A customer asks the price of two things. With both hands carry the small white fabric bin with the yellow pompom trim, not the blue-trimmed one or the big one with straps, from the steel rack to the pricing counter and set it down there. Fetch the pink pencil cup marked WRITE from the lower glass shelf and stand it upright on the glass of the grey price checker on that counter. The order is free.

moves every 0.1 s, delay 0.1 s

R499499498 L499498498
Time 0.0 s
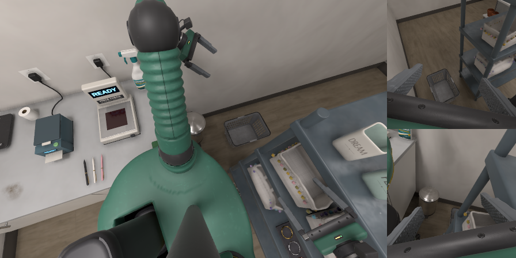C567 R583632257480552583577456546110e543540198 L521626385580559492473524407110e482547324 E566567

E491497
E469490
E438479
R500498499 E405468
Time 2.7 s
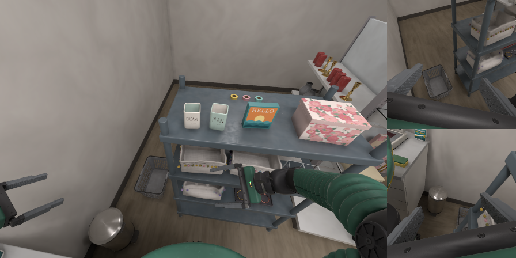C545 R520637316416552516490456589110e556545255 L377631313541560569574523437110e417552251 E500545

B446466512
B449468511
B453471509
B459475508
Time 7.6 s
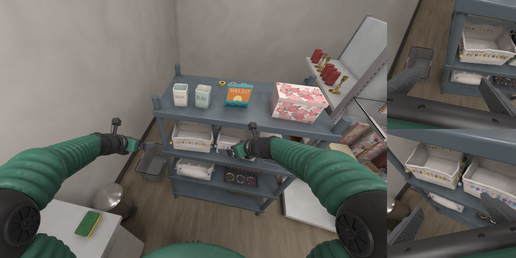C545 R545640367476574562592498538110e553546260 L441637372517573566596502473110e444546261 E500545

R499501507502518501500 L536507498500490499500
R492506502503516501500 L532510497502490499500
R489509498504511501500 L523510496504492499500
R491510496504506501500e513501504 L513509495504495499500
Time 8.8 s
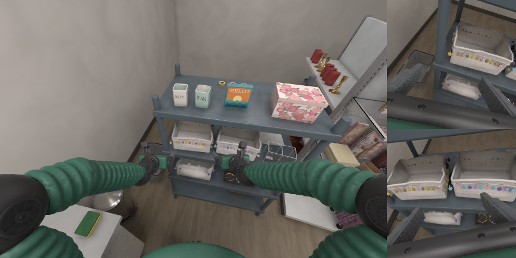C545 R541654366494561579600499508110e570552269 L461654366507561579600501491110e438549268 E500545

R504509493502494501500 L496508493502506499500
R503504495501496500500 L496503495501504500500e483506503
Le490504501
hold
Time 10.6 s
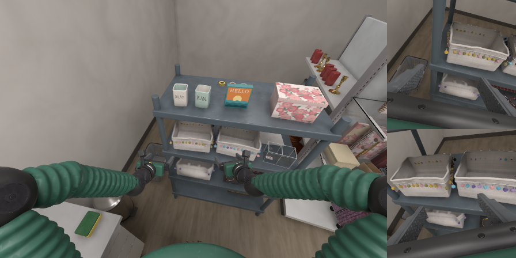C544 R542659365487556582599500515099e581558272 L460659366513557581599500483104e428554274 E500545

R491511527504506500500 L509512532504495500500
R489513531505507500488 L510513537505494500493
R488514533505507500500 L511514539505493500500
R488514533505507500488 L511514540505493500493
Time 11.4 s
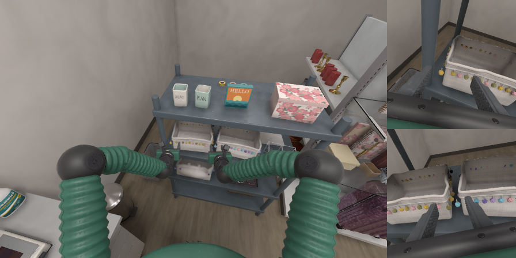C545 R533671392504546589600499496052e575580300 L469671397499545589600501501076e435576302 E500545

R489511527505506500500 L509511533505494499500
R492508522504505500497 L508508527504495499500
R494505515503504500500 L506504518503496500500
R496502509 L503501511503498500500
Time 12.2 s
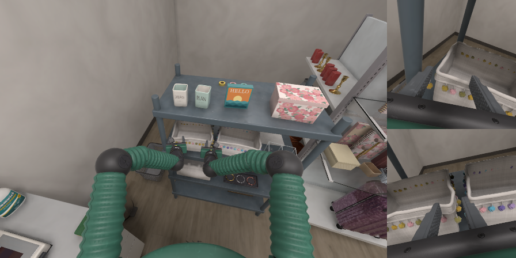C545 R528677404512540591599499487041e566595311 L474677413491539592599500510071e443593312 E500545

hold
R501498504 L499498504
R501499510501500501500 L499498510
R502500519 L498499519
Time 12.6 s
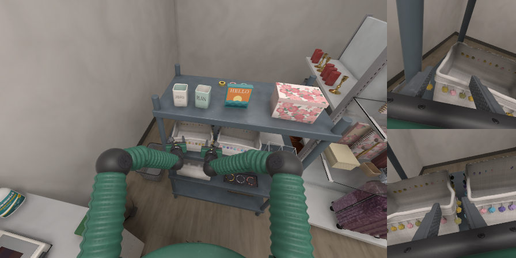C545 R529677406512539591599500487041e566595311 L474677414491539592599500510071e443593312 E500545

R504500527 L497500527
R504500532 L497501531
R504502532500500500500 L496502532
R504502531 L496502531
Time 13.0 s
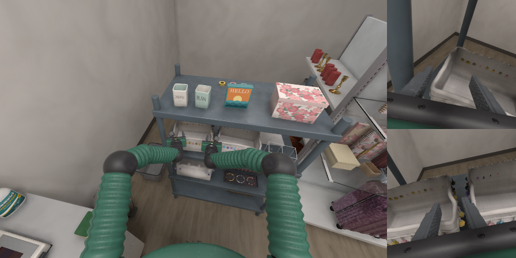C545 R530678418512539591599500486041e564600313 L473678426490539591599500511071e445599314 E500545

R504503530 L496503530500500500500
R503504529 L496504529
R504505528499500500500 L496506528499500500500
R503508523498500501500 L496508523498500500500
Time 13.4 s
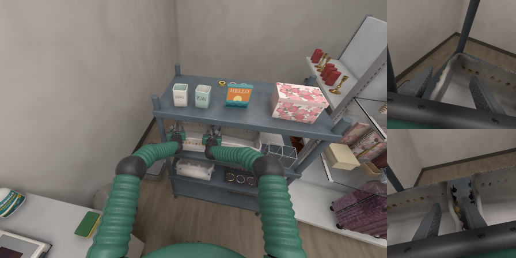C545 R532681431513539591599500486041e560608315 L471681439490540591599500511071e449609317 E500545

R502510516497500501500 L498510516497500500500
R501512508496500501500 L500511508496500499500
R500512503496500501500 L500512502496500499500
R499510499497500500500 L500509499
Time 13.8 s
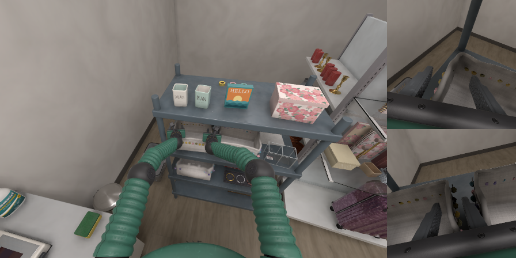C545 R533686437512544589599501486041e556615316 L470686446490545589599500511071e455620317 E500545

R500506498498500500500 L499506498498500500500
R500502498
L500500497
hold
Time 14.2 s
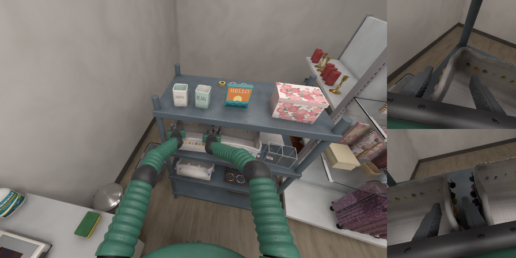C545 R533689438512546588599501486041e555617317 L470689446490547588599500511071e457625317 E500545

R500498499500500500460 L500498497500500500460
L499498497500500500460
L499498497500500500460
R500498498 L499498497500500500460
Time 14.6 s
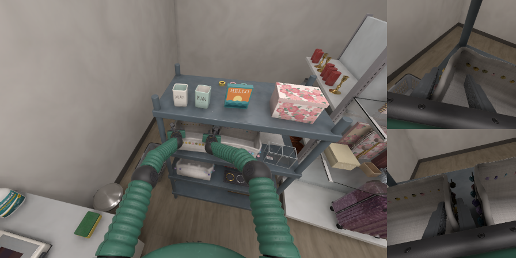C545 R533689438512547588599501486014e554617317 L470689446490547588599500511044e457625317 E500545

L500498497501500500463
L500498497
hold
hold
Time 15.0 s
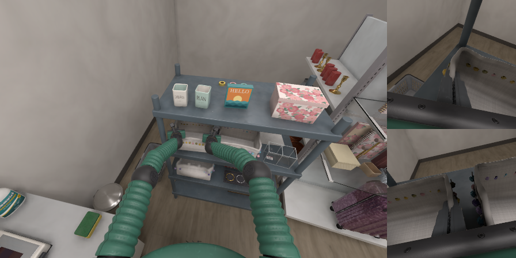C545 R533689438512546588599501486002e554617317 L470689446490547588599500511002e457625317 E500545

hold
hold
hold
hold
L499497495
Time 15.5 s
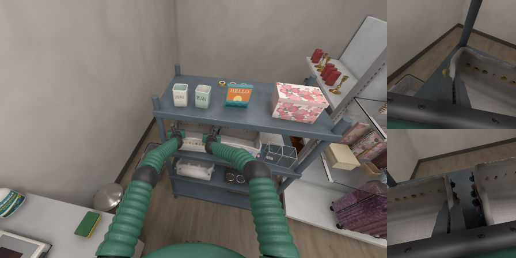C545 R533689438512546588599501486002e554617317 L470689446490547588599500511002e457625317 E500545

hold
hold
hold
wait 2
R500496498 L500496497
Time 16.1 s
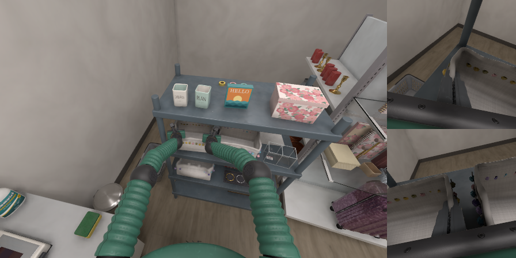C545 R533689438512546588599501486002e554617317 L470689446490547588599500511002e456624317 E500545

R500494497 L500494496
R500491495 L499491494
R501489492 L499489491
R501487487e505483497 L500488486
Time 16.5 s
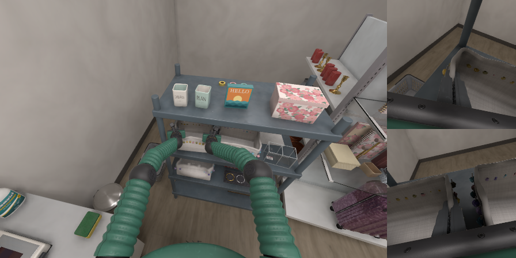C545 R533688437512547588599501486002e555615316 L470687445490547588599500511002e455621317 E500545

R501488481 L501489480
R502491474 L500492474499500500500
R502494470 L500494469e489471495
R501495467 L500495466499501500500e488472494
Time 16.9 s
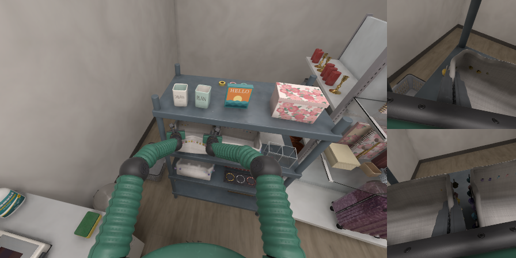C545 R533683430512546588599501486002e559607315 L471684438490547588599500511002e451610317 E500545

R500495465499500500500 L500494464499502500500e486473493
R499492463 L498492463499504500500e482474492
R497489462499500500500 L498490462499505500500e480473489
R496487462499499500500 L497488461499506500500e479473487
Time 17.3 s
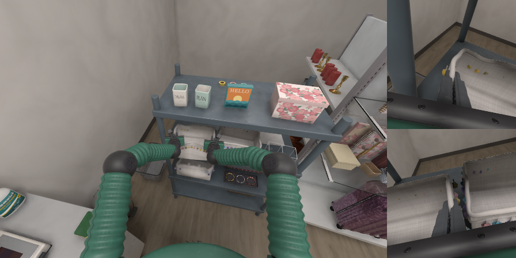C545 R533682416512547588599501486002e565598312 L471681424493547588600500507002e444597313 E500545

R496486462498499500500 L497486460499507500500e479473485
R497484463498498500500 L497485460498506500500e481473483
R499483465499498499500 L497484461498505500500e485474482
R500483467499497500500 L498483461e490474481
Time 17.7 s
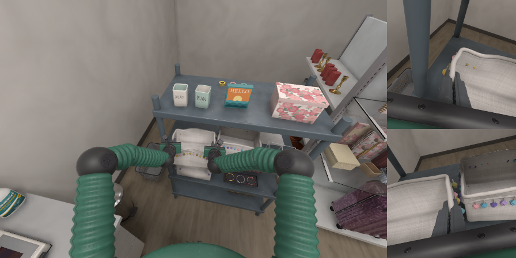C545 R532676400510549587599500488002e569588307 L470676408501549587600500499002e435585307 E500545

R502482468499496500500 L499482461e494474481
R503482469499495500500 L499482461499501500500e497474480
R502481469499495500500 L499482461
R502482469499495500500 L499482461498500500500
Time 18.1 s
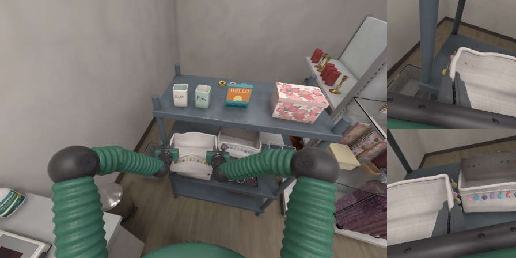C545 R532669387505550587600500494002e572577299 L469669392504550587600500496002e432573299 E500545

R502482470499495500500 L499482463
R502484474499495500500 L498485467
R502487479499496500500 L499488473499500500500
R500490485 L499491481
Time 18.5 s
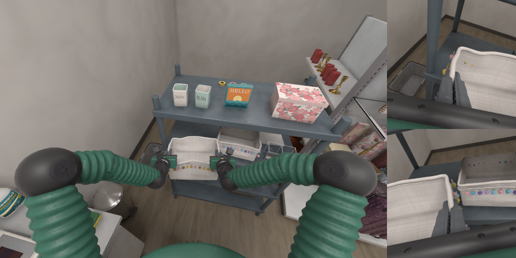C545 R533663375500551586600500500002e575567290 L468663377504551586600500496002e432563289 E500545

R500493491499499500500 L499494488
R500496495 L500496494
R500498498500499500500
hold
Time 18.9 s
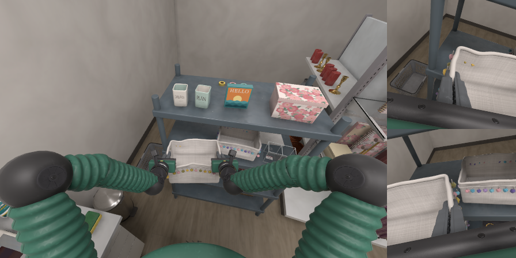C545 R533660371498552585600500503002e575563285 L468660371504552586600500496002e433559285 E500545

hold
hold
hold
hold
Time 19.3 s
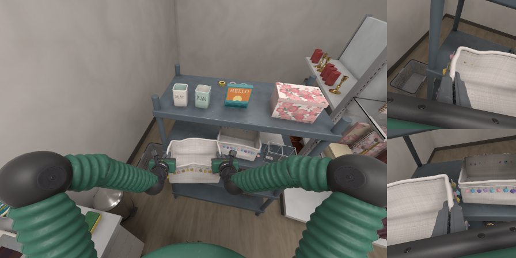C545 R533660371497552586600500503002e575564285 L468660371504552585600500496002e433559284 E500545

L500498501
hold
hold
hold
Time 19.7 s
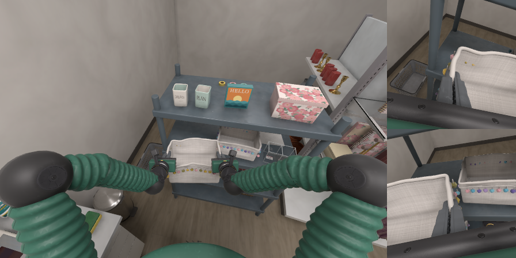C545 R533660371497552586600500503002e576564285 L468660372504552585600500496002e433559285 E500545

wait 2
B495501506
L500499499 B487503516
B477504527
B468506538
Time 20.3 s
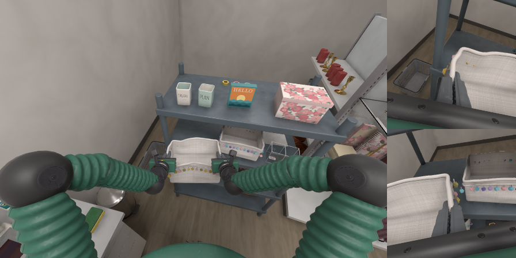C545 R533661370497552585600501503002e575563284 L468661371503552585600500496002e433559285 E500545

B460507548
B452508557
B446508564
B442509570
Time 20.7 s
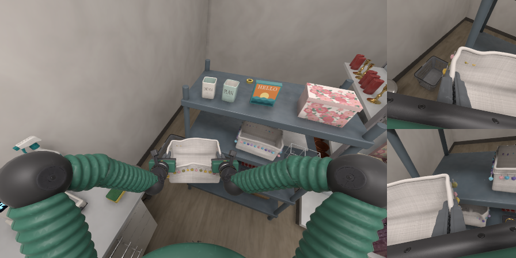C545 R533660370497552586600500503002e578563285 L468660371504552585600500496002e435559288 E500545

B438509574
B435509577
B435509578
B437509576
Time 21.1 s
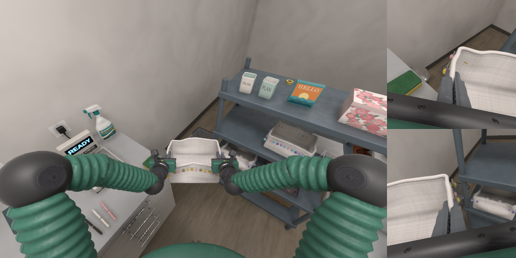C545 R534660371497552586600500503002e579563286 L469660371504552585600499496002e437559290 E500545

B439509573
B442509569
B448508562
B455507554
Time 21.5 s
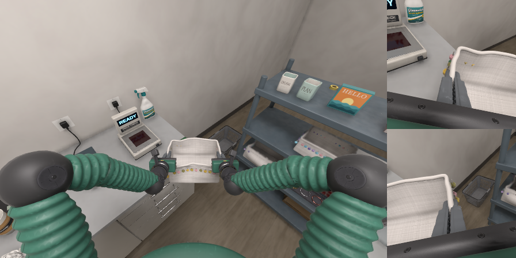C544 R534660371498552586600500503002e579564287 L469660372504552586600499495002e437560290 E500545

B462506546
B471506536
B480504524
B489502513
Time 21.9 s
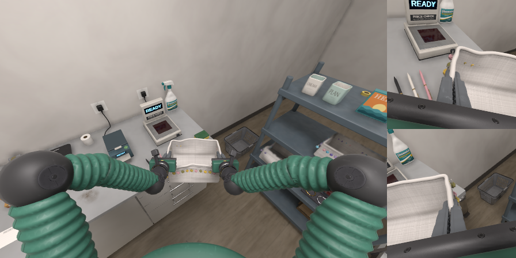C544 R534660372497551586600500503002e578564287 L469660373504551586600499495002e435560288 E500545

B496502507
B499507512
B497514525
B495522538
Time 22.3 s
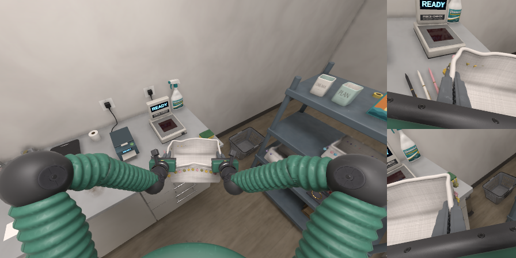C545 R532661371497552586600501503002e575564284 L467660372503552585600500496002e432560285 E500545

B493529550
B491534560
B489537567
B488539571
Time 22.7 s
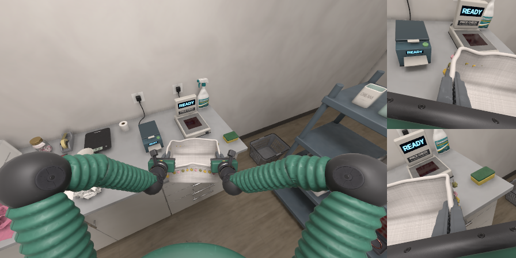C545 R532660371497552586600500503002e577563283 L467660372504552585600500496002e435560286 E500545

B488539573
B488539573
B489537570
B490534563
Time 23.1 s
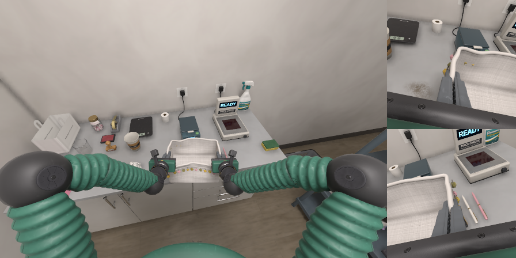C545 R534660371497552586600500503002e579563283 L468660372504552585600500496002e437559286 E500545

B491530554
B493524543
L504498498500499501500 B496517531
B498509518
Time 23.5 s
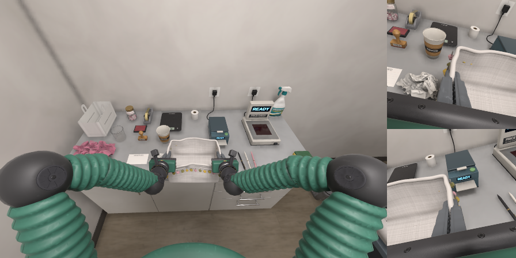C545 R535660371498552586600499503002e580564285 L470660372504552585600499496002e438560286 E500545

hold
L505498500
hold
hold
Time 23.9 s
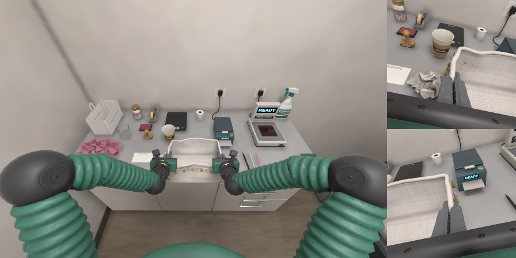C545 R534660371497552586600500503002e577564285 L469660372503552585600500496002e435559285 E500545

hold
hold
hold
hold
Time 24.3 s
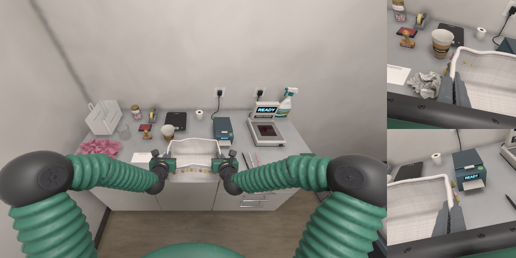C545 R533660371497552586600500503002e576564285 L468660372503552585600500496002e434559285 E500545

hold
hold
hold
hold
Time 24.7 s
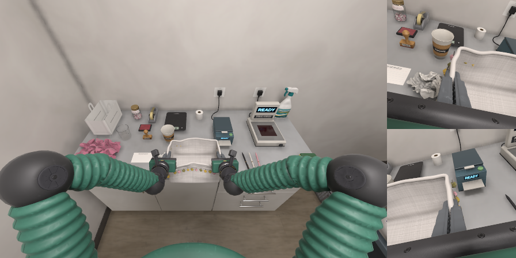C545 R533660371497552586600500503002e575564285 L468660372503552585600500496002e434559285 E500545

hold
hold
R500499504 L501499504
R501499511 L502499511
R503500521 L503500521
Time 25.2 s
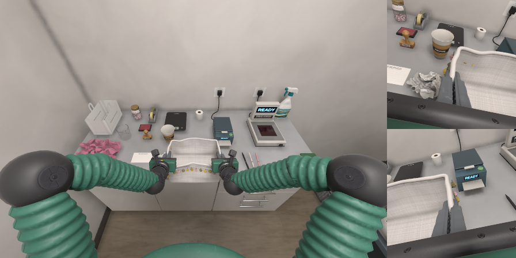C545 R533660372497552586600500503002e576564286 L468660373503552585600500496002e434560285 E500545

R504501530500500500500 L504501530
R504503538 L506503539500501500500
R505505542 L507505544501501500500
R504510539501501500500 L506509540
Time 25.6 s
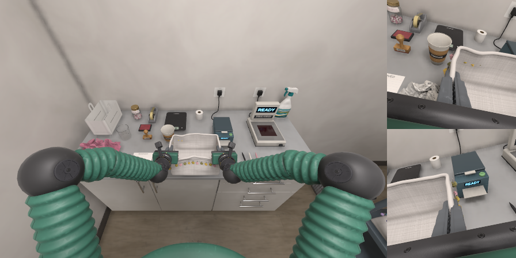C545 R535661384498552586600500503002e576568290 L470662385504552585600500496002e434565291 E500545

R504515531 L505515531
R502520520 L503520520
R501523511 L502523511
R500523504 L501523505
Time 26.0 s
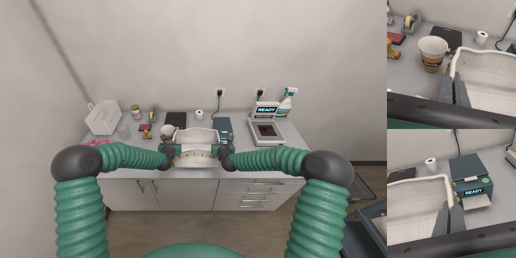C545 R537668398499551586600500502002e576578298 L472668399504552586600500495002e435575300 E500545

R500521501 L499521501
R500515499 L499516499
R500510498 L499511498
R499506498 L500506498
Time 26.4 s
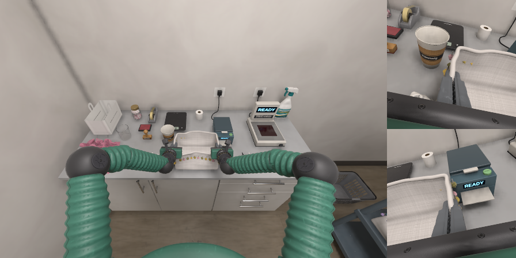C545 R537678399499551586600500502002e578587303 L473678400504551586600500495002e434583305 E500545

R499503498500500500534 L500502499500501500534
hold
R500499499 L499499499500500500500
hold
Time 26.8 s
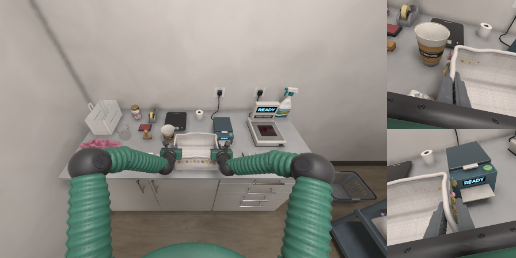C545 R537680399499551586600500501025e578588304 L473680401505551586600500494002e433585306 E500545

hold
hold
hold
hold
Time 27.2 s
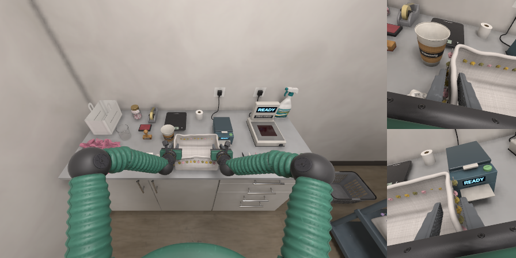C545 R537680399499551586600500502036e578588304 L473680401504551586600500495030e433585307 E500545

hold
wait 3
R499498499
hold
hold
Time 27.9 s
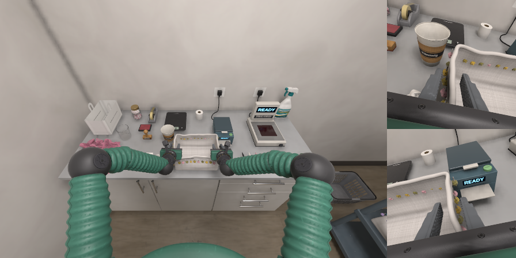C545 R537680399499551586600500502036e578588304 L473680401504551586600500495036e433585307 E500545

hold
R500495498 L500495498
R500491498 L500491498
R499486497 L499485497
R499480495500500500504 L499480495500500500504
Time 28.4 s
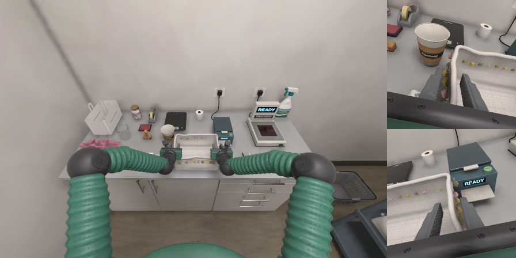C545 R537678399499551586600500502036e578587303 L473678400504551586600500495036e433584306 E500545

R500475491 L498476491e503479487
R501473487499499500515 L496473486500501500511e502476483
R502474480499498500500 L492474479
R503477473499497500518 L489477473499502500518
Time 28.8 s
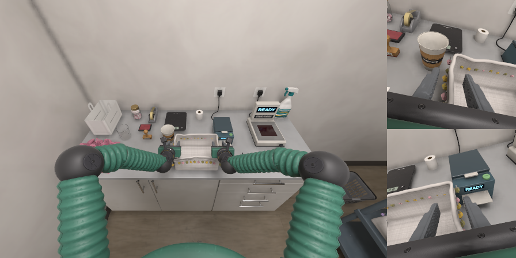C545 R537669396498552586600500502051e578579298 L472669397505552586600500494051e434575300 E500545

R505480466499497500500 L486480466498502500500
R506483461498496500522e504472470 L483483460498503500522
R506484459498496500500 L482485457498503500500
R506485459498496499516 L483486457498503500516
